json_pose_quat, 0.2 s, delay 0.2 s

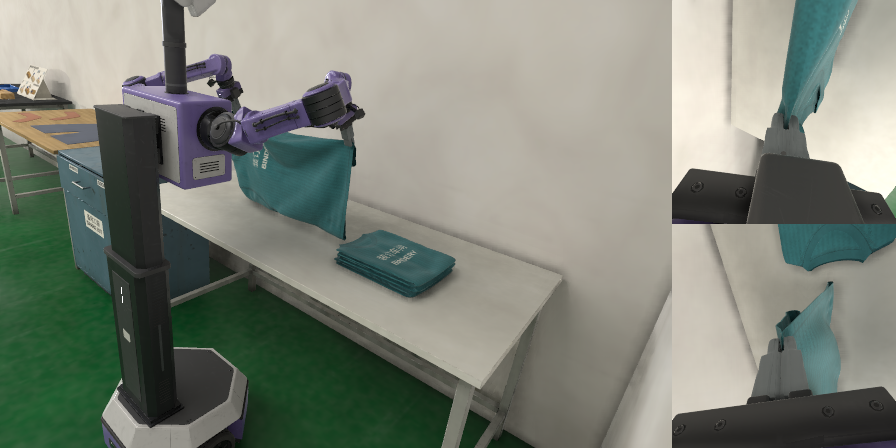R 511 -305 394, 43 1 -90, -90 -2 -43, 4. L 504 304 394, 43 0 -90, -90 -1 -43, 4. Base. Camera -655 -1222 696, 72 58 -38, 65 -75 9
{"right": {"position": [0.511, -0.305, 0.394], "rotation": [0.159, -0.696, 0.683, -0.156], "gripper": 0.004}, "left": {"position": [0.504, 0.304, 0.394], "rotation": [0.157, -0.695, 0.684, -0.156], "gripper": 0.004}, "base": [0.000, 0.000, 0.000]}

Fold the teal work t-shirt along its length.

{"right": {"position": [0.469, -0.305, 0.360], "rotation": [0.116, -0.704, 0.691, -0.113], "gripper": 0.003}, "left": {"position": [0.462, 0.303, 0.359], "rotation": [0.115, -0.703, 0.693, -0.113], "gripper": 0.002}, "base": [0.000, 0.000, 0.001]}
